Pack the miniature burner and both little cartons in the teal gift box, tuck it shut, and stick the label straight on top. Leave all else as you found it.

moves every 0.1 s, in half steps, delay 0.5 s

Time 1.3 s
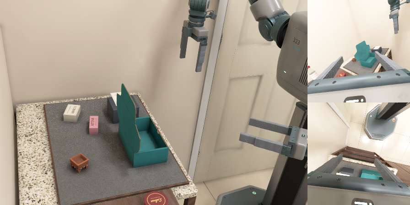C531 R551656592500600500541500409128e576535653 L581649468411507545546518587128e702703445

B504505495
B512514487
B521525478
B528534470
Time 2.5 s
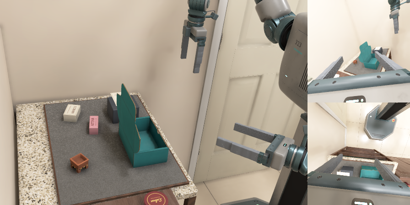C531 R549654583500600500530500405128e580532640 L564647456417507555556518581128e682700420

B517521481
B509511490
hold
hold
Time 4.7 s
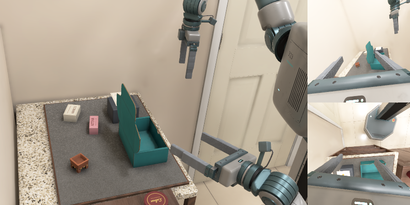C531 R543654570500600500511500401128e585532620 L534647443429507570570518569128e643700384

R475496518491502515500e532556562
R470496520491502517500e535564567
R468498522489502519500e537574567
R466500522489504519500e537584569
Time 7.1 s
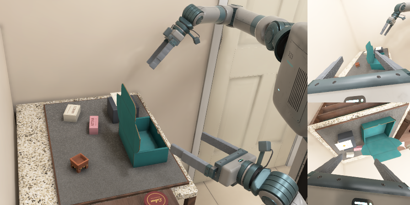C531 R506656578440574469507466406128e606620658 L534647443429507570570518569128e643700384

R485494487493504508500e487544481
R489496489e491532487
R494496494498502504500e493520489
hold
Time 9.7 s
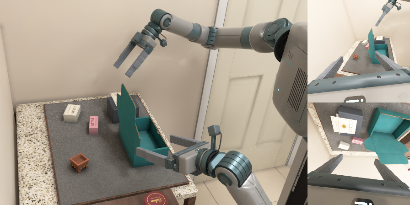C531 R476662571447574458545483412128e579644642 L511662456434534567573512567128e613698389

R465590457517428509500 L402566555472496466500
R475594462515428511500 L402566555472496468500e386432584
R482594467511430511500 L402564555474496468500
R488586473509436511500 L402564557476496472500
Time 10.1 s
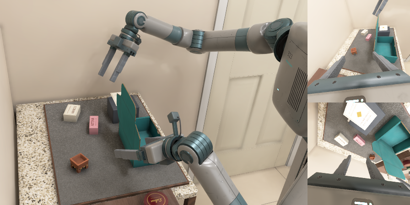C531 R462670566463580453576497435059e561645628 L493674465442555560575507566096e591693398

R491576479505446508500 L404562555480496474500
R495560484504458506500 L408556554485496483500
R499542488504468506500 L414550550
R503526492 L429540543
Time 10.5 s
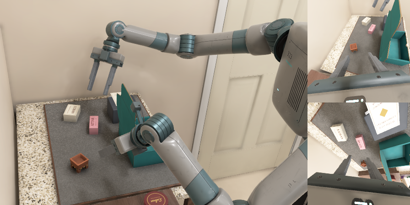C531 R455684559480583449596506471059e549646615 L477685475453573549574503567075e571683409

R502510494502490502500 L444530532
L467518520
hold
hold
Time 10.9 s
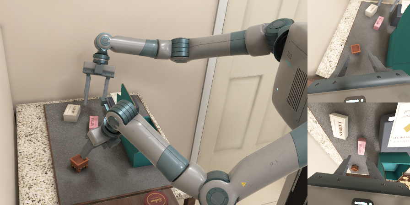C531 R452697556493584447599511504059e542647604 L461696484464585539573499568075e556670423

hold
hold
hold
hold
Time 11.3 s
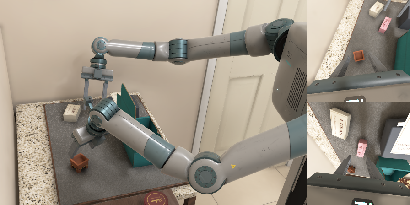C531 R452701555496585447598512513059e540647601 L450702490466586537573499568075e550663432

L502496498
L504494498
hold
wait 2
R505534492
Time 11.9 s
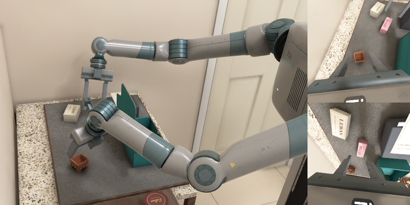C531 R452701555497585447598512513059e540646601 L449702491465586537573500569075e550663432

R505570486500502502500
R505594482
R505590484
R505566490
R505538492
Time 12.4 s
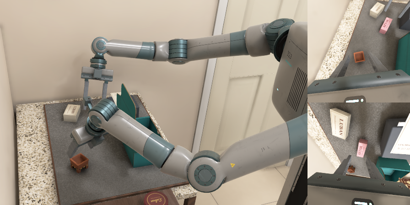C531 R452701555497585447598512513059e540646601 L450702491465586538573500569075e550663432

R504518496
R502504498502500500473
hold
hold
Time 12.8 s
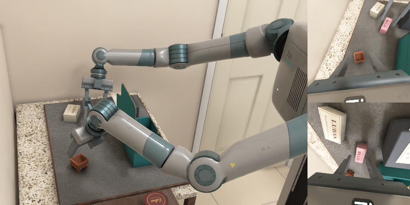C531 R452712553496585447599512512059e540652597 L450702491465586537573500569075e550663432

hold
R504492498
R504464500502504500500
R508428505502510500500
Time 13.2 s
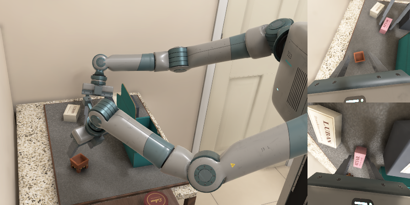C531 R452719552496585447598512512042e541654595 L450702491465586538573500569075e550663432

R515394521506524498500
R525378540508538497500
R542380561510548495500
R559390576508554495500e564474611
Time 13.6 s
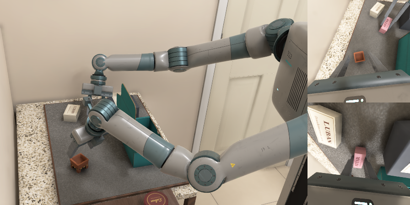C531 R452719552496585448599512512035e540653595 L450702491465586538573500569075e550663432

R576410586508556497500
R590424587506558496500
R609446578504558498500
R622462563504558498500
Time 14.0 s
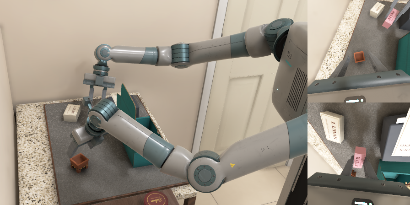C531 R454706555491587451599511502035e544651604 L450702491465586538573500569075e550663432

R628484527502558500500
R627502487500558502500
R610520442498558504500
R589532408498558504500
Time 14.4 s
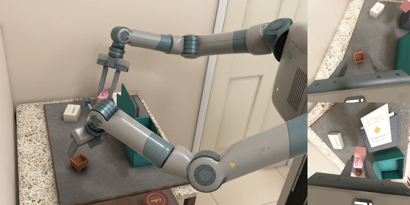C531 R464690568478589460595510472035e557648623 L450702491465586538573500569075e550663432

R565538382496558506500
R543540371493558508500
R527536372493554510500
R519530379493550510500
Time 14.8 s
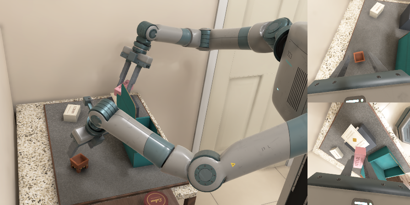C531 R483686575466590472581512442035e575645639 L450702491465586538573500569075e550663432

R511522399493540508500
R508516420494530506500
R506510450
hold
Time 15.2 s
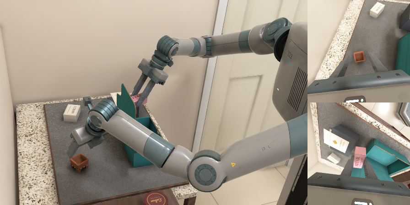C531 R495692559456588483558513419035e576655634 L450702491465586538573500569075e550663432

R505500490500502502500
R502498496
hold
hold
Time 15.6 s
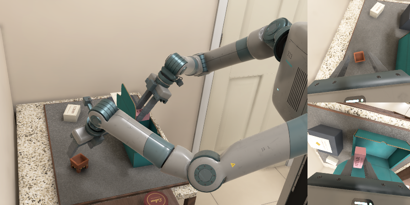C531 R497696543449586491537513408035e569669617 L450702491465586538573500569075e550663432

R502528498 L502514498500492500500
R500556498 L500534500500486500500e511518517
R502578500 L498558504e512522525
R500582500 L491574507
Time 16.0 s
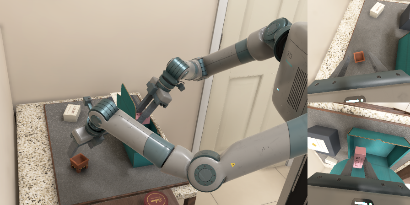C531 R497698538448585493532512406035e568672614 L450702491465586537573500569075e550663432

R502576500 L491576507
R502568498502500500500 L491568507500498502500e499498516
R502546498 L496546506e496492506
R502528498 L498526502e494490500
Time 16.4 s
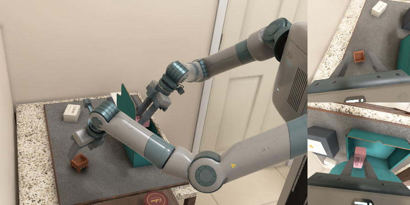C531 R497703538448585493532512406035e569673614 L449705491463586536570500572075e551664433

L500510498e494492500
R502504498500500500507 L502502498500500500473e494492502
L502500500
hold
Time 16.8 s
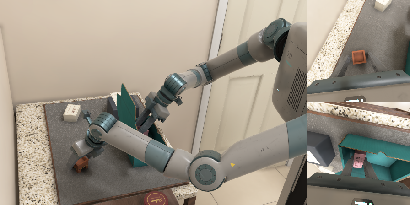C531 R497714538448585493532512406035e574677614 L448716492463586535568500573075e552666437

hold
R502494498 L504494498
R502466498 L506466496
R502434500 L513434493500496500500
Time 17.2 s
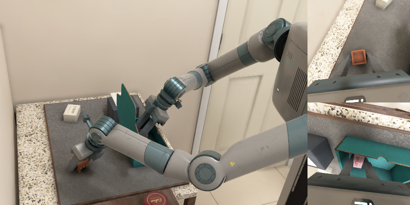C531 R497718538448585493532513406042e576678613 L447719493462586535568500573050e552666436

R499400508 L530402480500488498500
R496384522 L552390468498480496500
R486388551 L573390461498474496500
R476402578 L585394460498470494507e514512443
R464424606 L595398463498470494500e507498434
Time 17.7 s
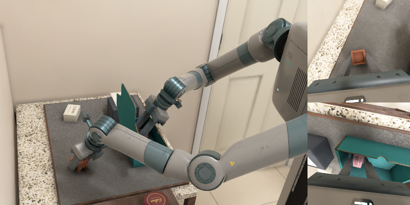C531 R497717538448585493532513406042e575678613 L447719493463586535568500573050e551665436

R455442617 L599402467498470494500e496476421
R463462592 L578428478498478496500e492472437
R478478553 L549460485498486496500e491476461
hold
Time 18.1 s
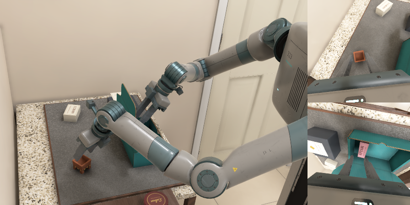C531 R496701541448585493532513406042e570672616 L454703489460586531561500579051e553667429

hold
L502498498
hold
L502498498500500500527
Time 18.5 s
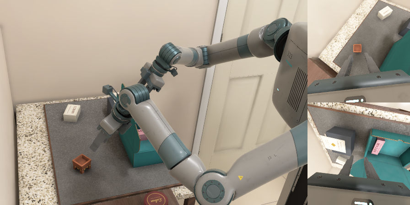C531 R490691559448585493532512406042e572661627 L468687484457587523548500588048e554666417

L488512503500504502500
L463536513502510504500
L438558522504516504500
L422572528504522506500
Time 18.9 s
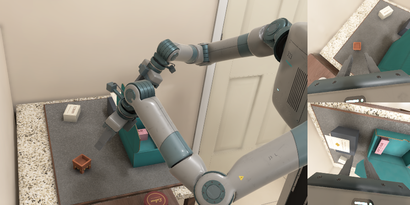C531 R488690561448585493532512406042e573660629 L470686483458588522545500589048e553664415

L424570527504520506500
L436558523504518506500
L457540515502512506500
hold
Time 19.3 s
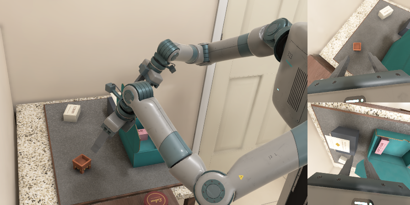C531 R489690561448585493532513406042e573660629 L468688484458588522547500588075e553664416

hold
hold
hold
R487500517 L494536504
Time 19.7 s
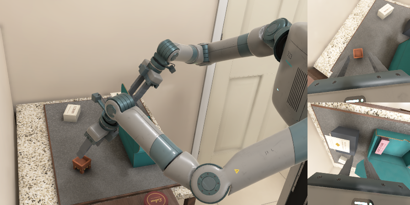C531 R488690561448585493532513406042e573660629 L456699489459587529556499583075e551663421

R471504534 L487572509
R454508549500502500500 L485594511
R444510554498504500500 L487590513
R436510554498506500500 L491564507
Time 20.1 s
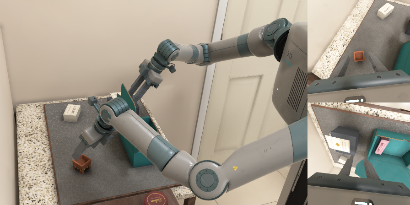C531 R488690561448585493532513406042e573660629 L453702490458586530559500581075e550662423

R428512551498508500500 L496538504
R421514542496512500500 L498516500
R415514532494518500500 L500506498502500500471
R410514522494520500500
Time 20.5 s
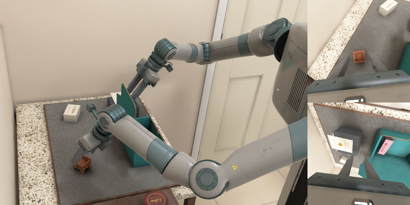C531 R485691566448585494532513406042e574659630 L451710491459586530559500581075e551664426

R409516513494522500540 L502494498
R407516505494522500540 L506466494e498498498
R408516497494522502540 L513434487e497492484
R406514491494522502531 L530406470
